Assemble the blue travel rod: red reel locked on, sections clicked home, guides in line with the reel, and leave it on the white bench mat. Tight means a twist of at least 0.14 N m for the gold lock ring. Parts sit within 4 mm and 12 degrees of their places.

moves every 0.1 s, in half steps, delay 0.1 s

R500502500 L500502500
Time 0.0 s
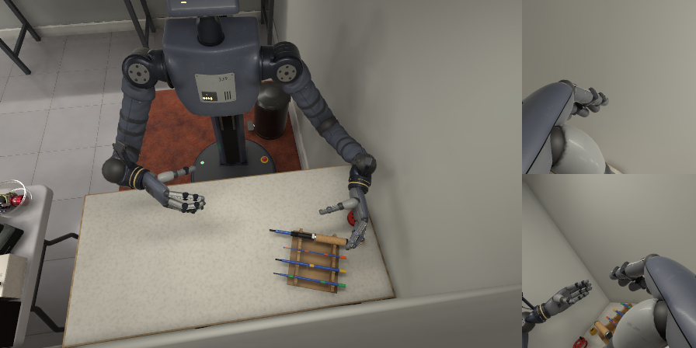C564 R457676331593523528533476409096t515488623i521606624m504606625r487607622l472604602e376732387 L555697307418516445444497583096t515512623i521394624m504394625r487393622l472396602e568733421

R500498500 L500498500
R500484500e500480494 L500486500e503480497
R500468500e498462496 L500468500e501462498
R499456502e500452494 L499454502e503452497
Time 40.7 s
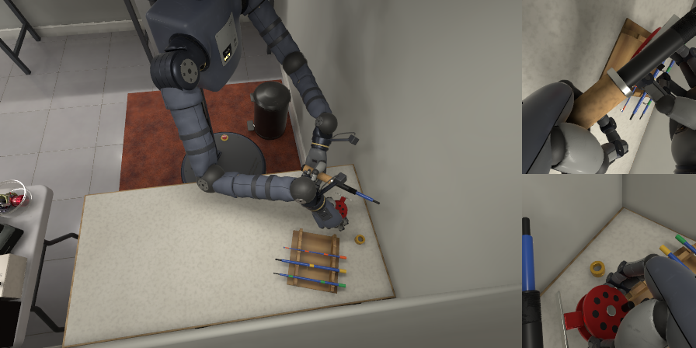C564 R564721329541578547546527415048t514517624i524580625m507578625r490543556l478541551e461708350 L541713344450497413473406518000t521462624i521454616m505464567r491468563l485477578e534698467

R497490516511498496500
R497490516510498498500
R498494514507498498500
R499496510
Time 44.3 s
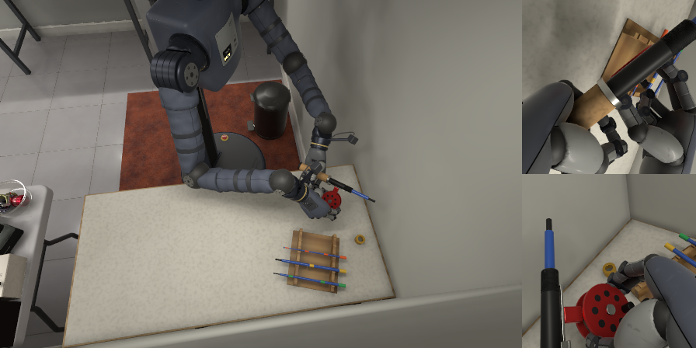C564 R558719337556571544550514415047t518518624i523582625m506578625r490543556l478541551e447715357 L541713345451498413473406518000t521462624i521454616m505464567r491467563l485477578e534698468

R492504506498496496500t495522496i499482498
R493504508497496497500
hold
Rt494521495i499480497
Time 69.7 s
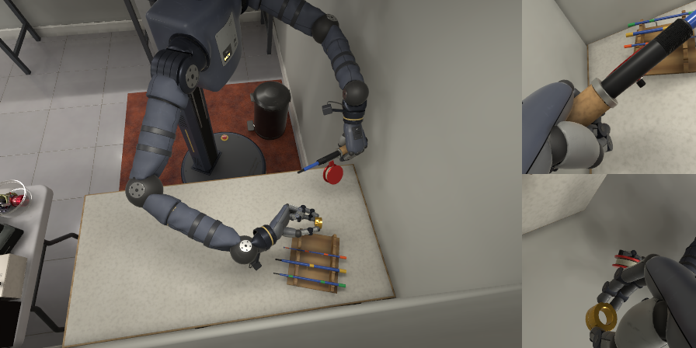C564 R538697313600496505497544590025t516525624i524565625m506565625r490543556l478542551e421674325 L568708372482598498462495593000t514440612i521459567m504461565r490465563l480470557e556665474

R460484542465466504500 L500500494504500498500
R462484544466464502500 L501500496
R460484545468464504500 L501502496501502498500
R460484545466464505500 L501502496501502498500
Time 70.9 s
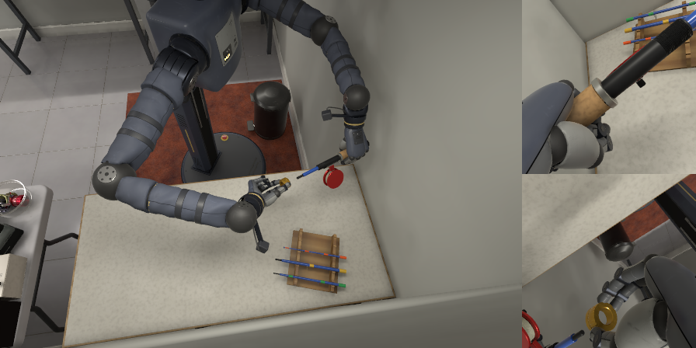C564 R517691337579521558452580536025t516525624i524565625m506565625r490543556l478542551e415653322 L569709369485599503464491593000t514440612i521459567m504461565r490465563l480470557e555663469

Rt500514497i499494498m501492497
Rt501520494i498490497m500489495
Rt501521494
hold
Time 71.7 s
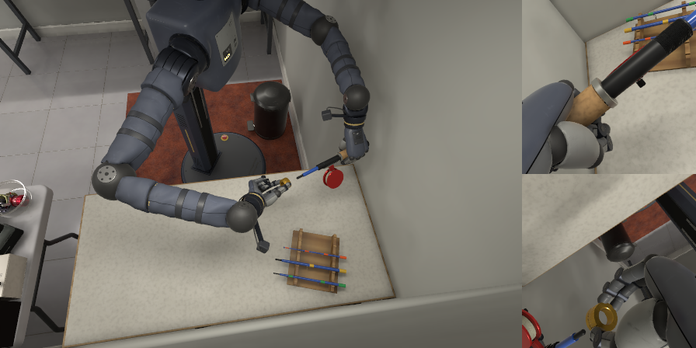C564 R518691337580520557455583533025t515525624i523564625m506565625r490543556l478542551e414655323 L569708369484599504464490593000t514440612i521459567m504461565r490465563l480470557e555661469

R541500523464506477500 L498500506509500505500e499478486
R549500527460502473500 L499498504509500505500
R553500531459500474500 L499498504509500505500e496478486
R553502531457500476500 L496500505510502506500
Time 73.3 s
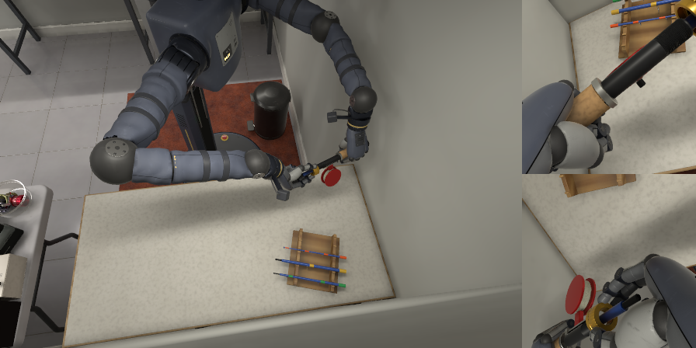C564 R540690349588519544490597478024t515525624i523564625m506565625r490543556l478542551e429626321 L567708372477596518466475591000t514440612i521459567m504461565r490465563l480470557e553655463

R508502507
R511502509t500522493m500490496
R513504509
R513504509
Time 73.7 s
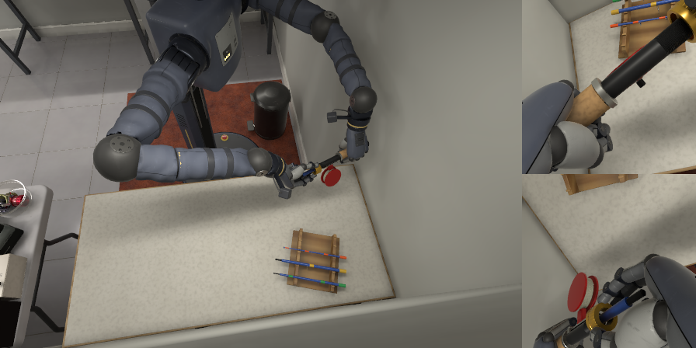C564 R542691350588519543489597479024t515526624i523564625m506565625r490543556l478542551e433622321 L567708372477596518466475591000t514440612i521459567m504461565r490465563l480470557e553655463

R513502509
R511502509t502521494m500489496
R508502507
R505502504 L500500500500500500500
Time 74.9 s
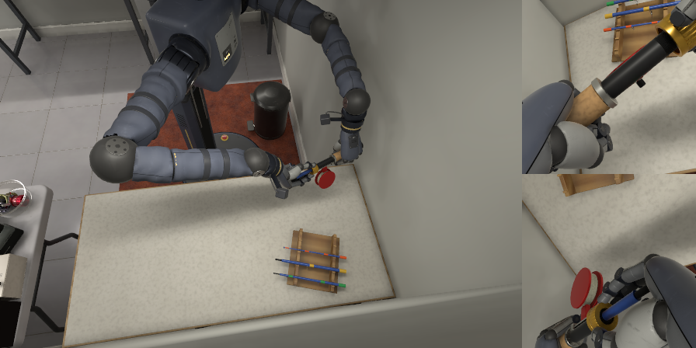C564 R537691349588519543489597479024t514526624i523564625m506566625r490543556l478542551e424630321 L561708369476595518466474590000t514440612i521459567m504461565r490465563l480470557e552655461

R486502498 L480500493
hold
hold
hold
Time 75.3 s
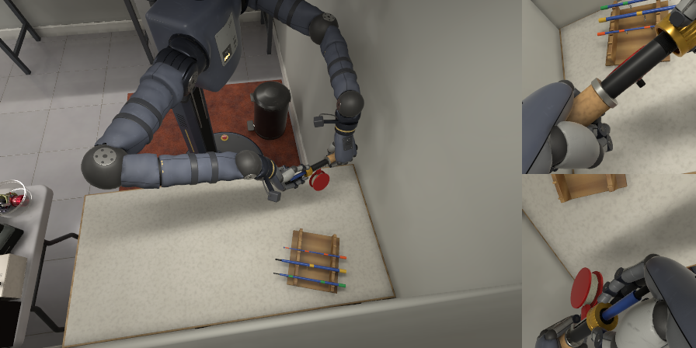C564 R534691348588519543489597479024t514526624i523565625m506566625r490543556l478542551e420634321 L558708368476595518466474590000t514440612i521459567m504461565r490465563l480470557e552655461

hold
Rt504521494e493528499
Re483558498
Re486558498
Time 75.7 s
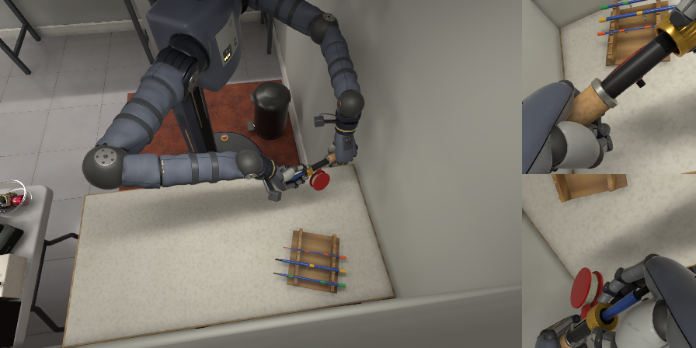C564 R534691348588519543489597479024t515526624i523565625m506566625r490543556l478542551e418640321 L558708368476595518466474590000t514440612i521459567m504461565r490465563l480470557e552656461

hold
hold
hold
hold
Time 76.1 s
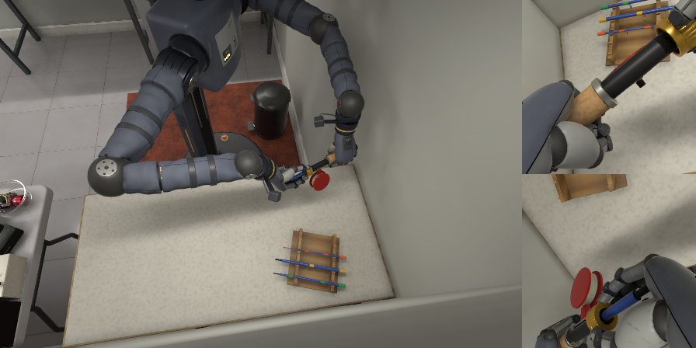C564 R534691348588519543489597479024t515526624i523565625m506565625r490543556l478542551e417644321 L558708368476595518466474590000t514440612i521459567m504461565r490465563l480470557e552656461

hold
R494512500e490534502 L491510498
R492520501e481556507 L487520497
R490524499 L484524497
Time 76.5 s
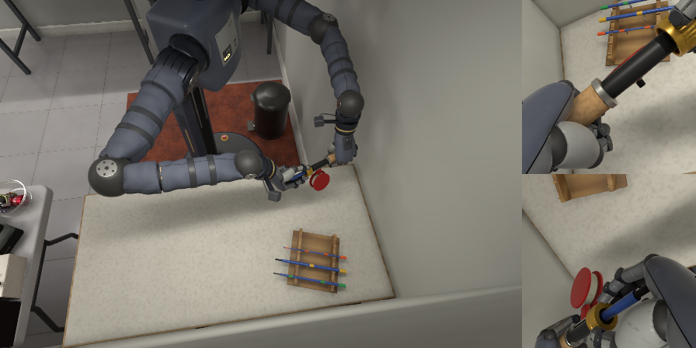C564 R534692348588519543489597479024t515526624i523565625m506565625r490543556l478542551e415651322 L557709368476595518466474590000t514440612i521459567m504461565r490465563l480470557e552657461

R492522501 L486522498
R496516502 L490516499
hold
hold
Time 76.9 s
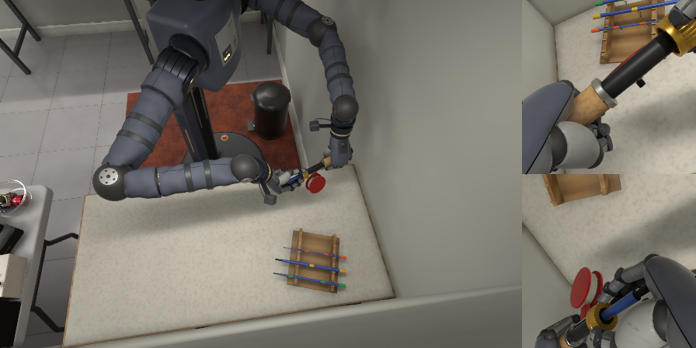C564 R532696347588519543489597479024t515526624i523565625m506565625r490543556l478542551e414656323 L555713368476595518466474590000t514440612i521459567m504461565r490465563l480470557e551658461

hold
Re497518503
Re496550510
Re498564514
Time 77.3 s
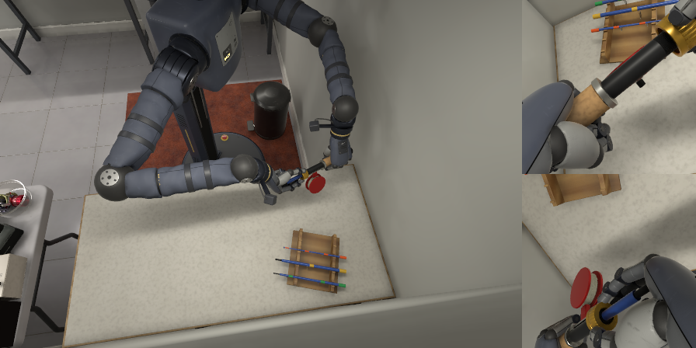C564 R532696347588519543489597479024t515526624i523565625m506565625r490543556l478542551e413662324 L555713368476595518466474590000t514440612i521459567m504461565r490465563l480470557e551658461

Re503570518
Re506578524
Re513580527
Re516578530
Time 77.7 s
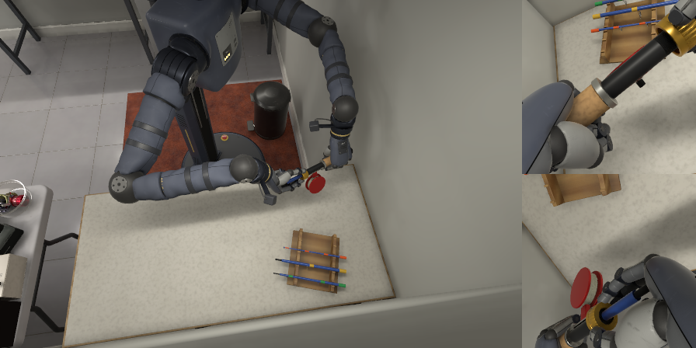C564 R532696347588519543489597479024t515526624i523565625m506565625r490543556l478542551e414678330 L555713368476595518466474590000t514440612i521459567m504461565r490465563l480470557e551658461

Re522574533
Rt501521494e519552524
hold
hold
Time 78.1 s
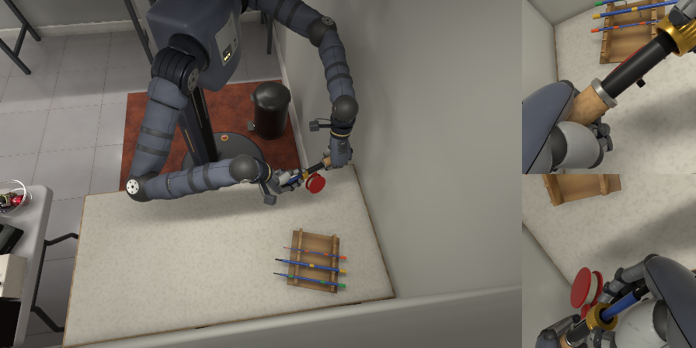C564 R532696347588519543489597479025t515526624i523565625m506566626r490543556l478542551e417689335 L555713368476595518466474590000t514440612i521459567m504461565r490465563l480470557e551658461

hold
R502502501527502515500
R502502501555504532500
R503502500565504538500 L500502494494500495500
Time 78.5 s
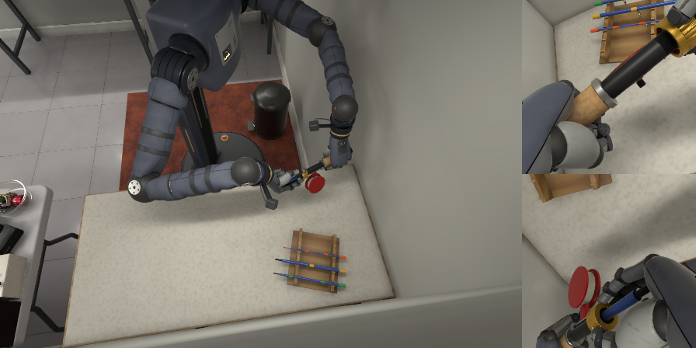C564 R532696347587520545478598499024t514527624i523565625m506566626r490543556l478542551e421688333 L555713368476595518466474590000t514440612i521459567m504461565r490465563l480470557e551658461

R503502500565502538500 L502502491487500491500
R502500501565502538500e555504489 L501502493484500488500e514496523
R503500503565502538500t504520494m500487494 L501502493484500488500
R503500503565502538500 L502502494484500488500
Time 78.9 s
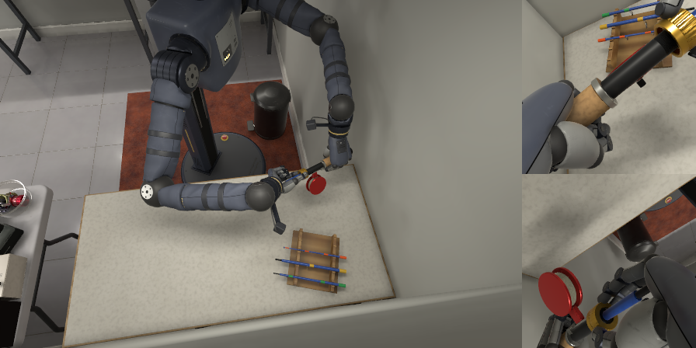C564 R532696347582519553454577543024t514527624i523565625m506566626r490543556l478542551e431689331 L556713366482598507464487592000t514440612i521459567m504461565r490465563l480470557e554659465

R503502503565502538500 L502502491484500488500
R503502503565502538500 L502504491484500488500
R502502501565502538500 L502504491484500488500
R503502503565502538500 L502502494484500488500
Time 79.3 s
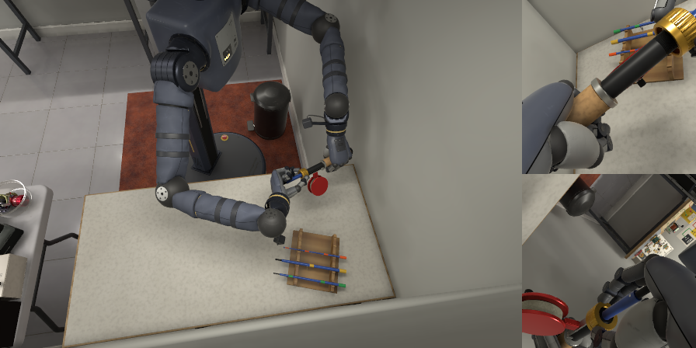C564 R532695347578513561438526574025t515526624i523565625m506566626r490543556l478542551e439692332 L557714363489599493463503593000t514440612i521459567m504461565r490465563l480470557e555661469

R503502503565502538500 L502502494484500488500
R503502503568502538500 L502502491485500487500
R502502501568502538500 L502502491485500487500
R500504503565500538500 L501502493484500488500
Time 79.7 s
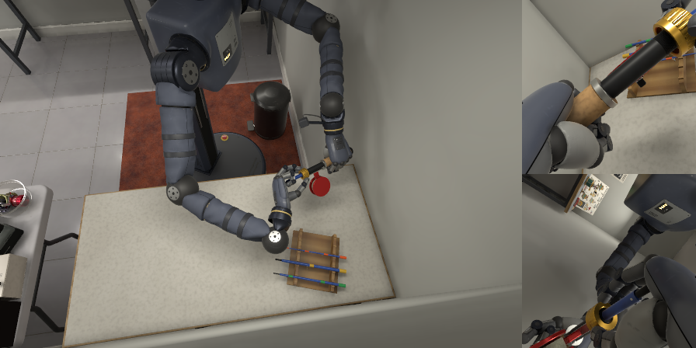C564 R532695347578505563440477576025t515526624i523565625m506566626r490543556l478542551e444697336 L558713361495598482463515592000t514440612i521459567m504461565r490465563l480470557e556664473

R502502504565500538500e503532530 L501502493485500487500
R502502504566502537500 L504502493485500487500
R502502504566502537500 L502502491484500488500
R500502503566502537500 L501502493484500488500
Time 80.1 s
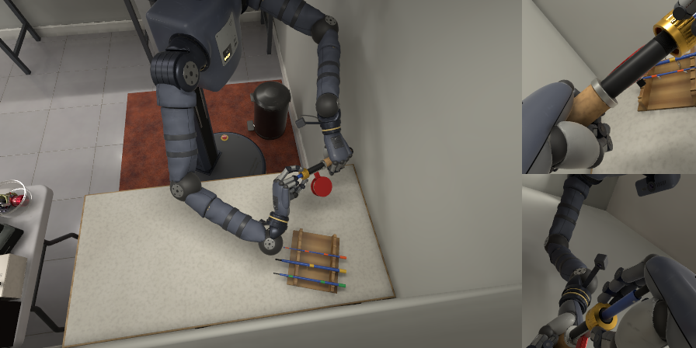C564 R532695347579497562454429554025t515526624i523565625m506566626r490543556l478542551e442704342 L560713359502595470464529589000t514440612i521459567m504461565r490465563l480470557e556668475

R500502503566502537500 L501502493485500487500
R502502504566502537500 L502502491485500487500
R502500504567502535500 L502500491484500488500
R500500503567502535500 L501500493484500488500e493524508
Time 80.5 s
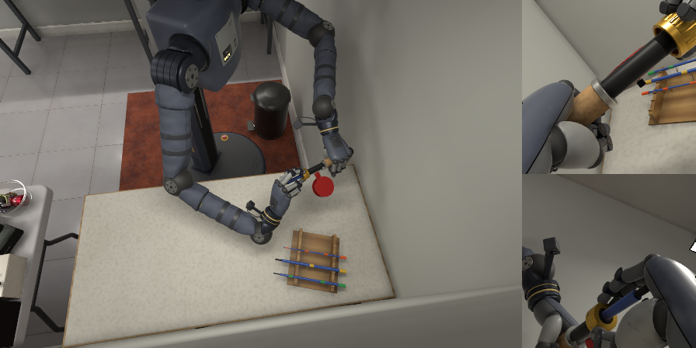C564 R532695347582490556479403513025t515526624i523565625m506566625r490543556l478542551e433709349 L561712357509591459466542584000t514440612i521459567m504461565r490465563l480470557e555675478

R500502503566502537500 L501500493485500487500
R500502503566502537500 L501500493485500487500
R500500503567502535500 L501502493484500488500
R502500504567504535500 L502500494484498488500
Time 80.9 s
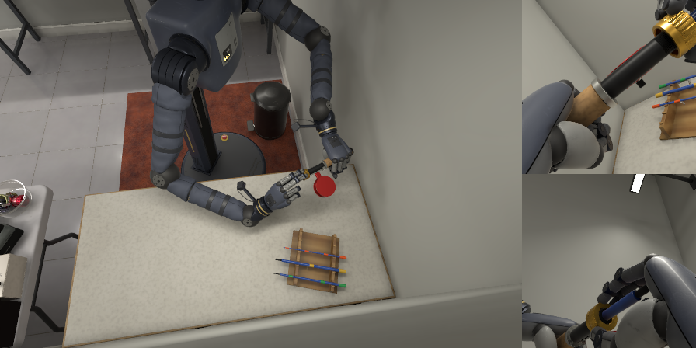C564 R532695347586488549507407465025t515526624i523565625m506565625r490543556l478542551e420712356 L562711355516584448469554578000t514440612i521459567m504461565r490465563l480470557e552682480

R500500506566504537500 L502500494484498488500
R499500504566504537500 L500498494484500488500
R500500503566504537500 L500498494484500488500
R500500503560502532500 L501498493482498490500
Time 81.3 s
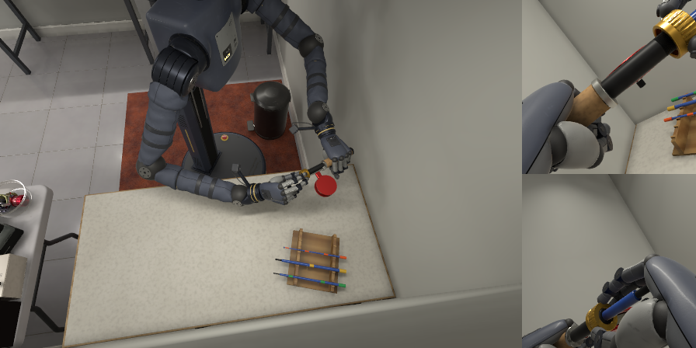C564 R532696347591491541528439425025t515526624i523565625m506565625r490543556l478542551e408711365 L563710354522576439473565571000t514440612i521459567m504461565r490465563l480470557e547690481

R500500503547502525500 L500500494487498491500
R500502503528502514500 L500502497
L498502499497500497500
hold
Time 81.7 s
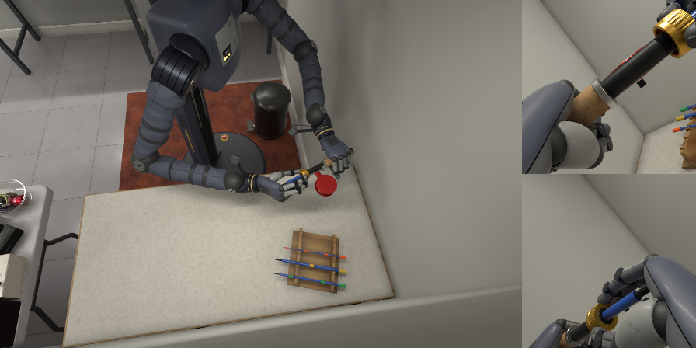C564 R532696347592493539533461414025t514526624i523565625m506566625r490543556l478542551e404712370 L563710353524572435475570567000t514440612i521459567m504461565r490465563l480470557e544695481

Rt505520495
Rt504516496i499492498m500490496
Rt501505499i500497499m500497499
Rt499499500i500501500m500501500
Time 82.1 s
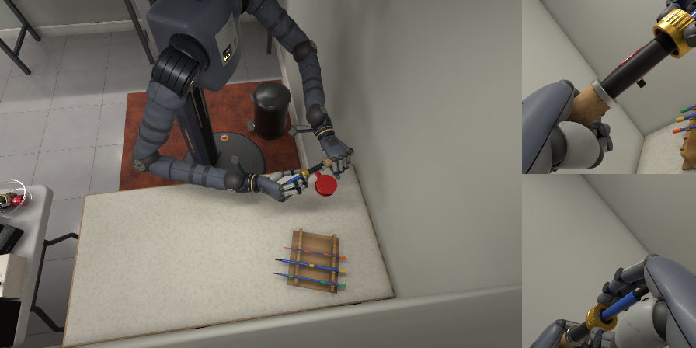C564 R532696347592493538533461414026t515525624i524565625m506566626r490543556l478542551e404712370 L563710353524571434476570567000t514440612i521459567m504461565r490465563l480470557e544695481

Rt499498500i500502500m500502500
Rt500497500i500504500m500503500
Rt500497500i500504500m500504500
Rt501496500i500506500m500506500r500500503l500499504
Rt501499500r500499504l500499503
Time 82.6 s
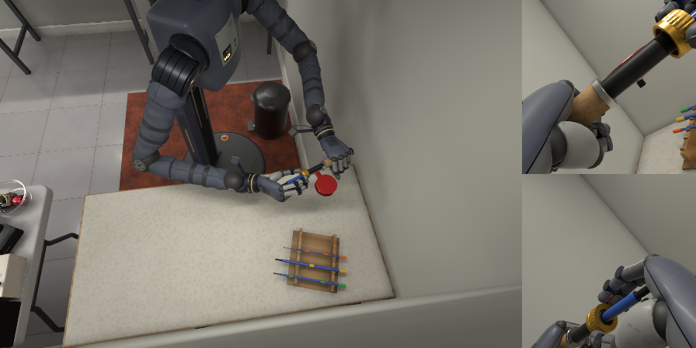C564 R532696347592492538533461414034t514521624i524569625m506570626r490543556l478542551e405712370 L564710353524571434475570567000t514440612i521459567m504461565r490465563l480470557e544695481

Rm500502500r500498507l501498506
Rl500499503
R502502501494500498500r500501503l500500503
R502502501463502481500r500500502l500500502
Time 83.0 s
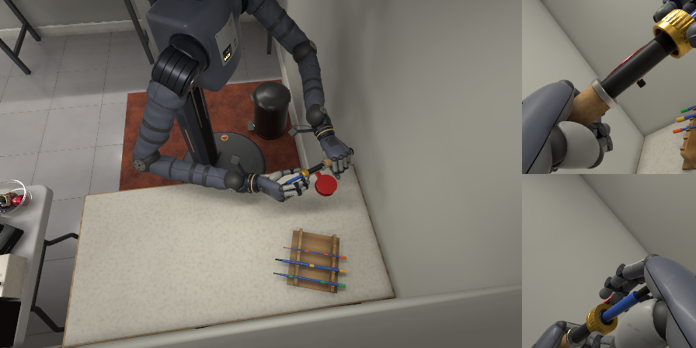C564 R532696347592492538532461414038t515520624i524573625m506574626r490541563l478540557e405712370 L564710353525571434475570567000t514440612i521459567m504461565r490465563l480470557e544696481

R502502501431502461500r500500502l501499502
R502504501415502452500l501500501 L496504502510500504500
R503506503412502449500r500499501l500500501 L496508505519500509500
R502506504413502448500l500500501 L495508509523500513500
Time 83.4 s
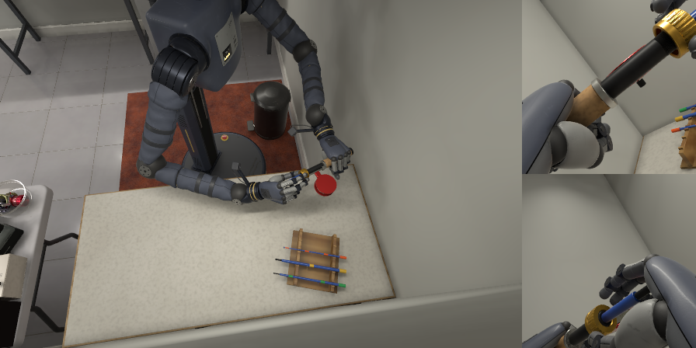C564 R532695347590487542513417445038t515520624i524573625m506573626r490541565l479539559e416713361 L563710353523575437474567570000t514440612i521459567m504461565r490465563l480470557e547691481

R502506504413500448500 L492508509523500513500
R502504501411498446500 L492506509523500513500
R503504500412496449500 L492506509523500513500
R504502498412496449500 L492504509523500513500
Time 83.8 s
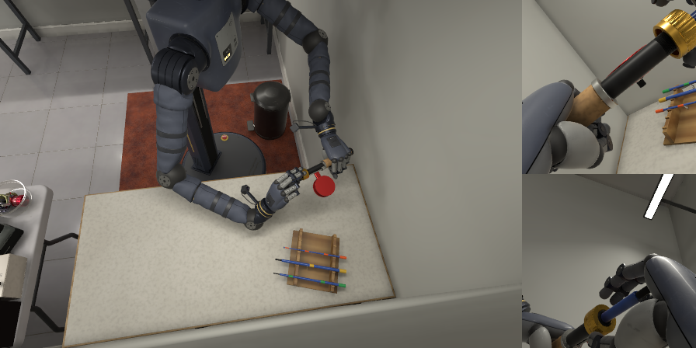C564 R532696347584483552476403507039t515520624i524573625m506573626r490540566l479539560e434711351 L562712356514586451469551580000t514440612i521459567m504461565r490465563l480470557e554679479

R504502498412494449500 L491504511525500514500
R504500498410494451500 L491502511525500514500
R503500500410496451500 L491502511523500513500e513438479
R503498500412496449500 L489502509523502513500e508444478
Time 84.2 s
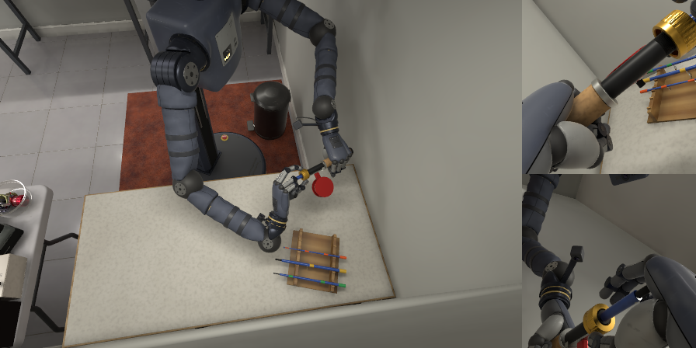C564 R532696347577493564442450564038t515520624i524573625m506573626r490540566l479539560e446702341 L560714359504595468464531588000t514440612i521459567m504461565r490465563l480470557e557667476

R503498500410494451500 L489500509523502513500
R503498500410496451500e486444456 L491500511523502513500
R502498501412496449500 L491500511523502510500
R499498502412494449500 L489500509523502510500
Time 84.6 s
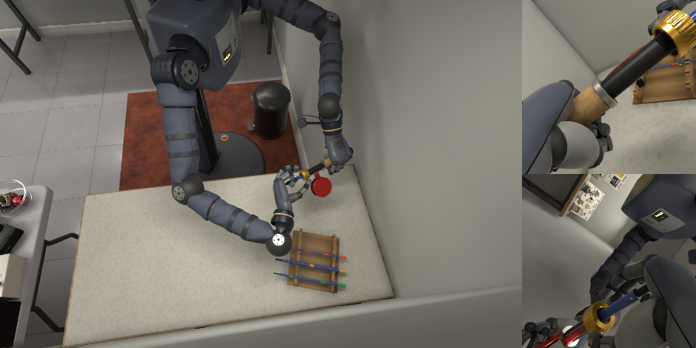C564 R532696347575506566434512574038t515520624i524573625m506573626r490540566l479539560e444692332 L559714362495598483463514592000t514440612i521459567m504461565r490465563l480470557e557660472

R499498502410496451500 L489500509523502513500
R500498503410496451500 L491498508523502513500
R499498504413496450500 L492498509523504510500
R499498504413496450500e439474494 L491498511522502511500
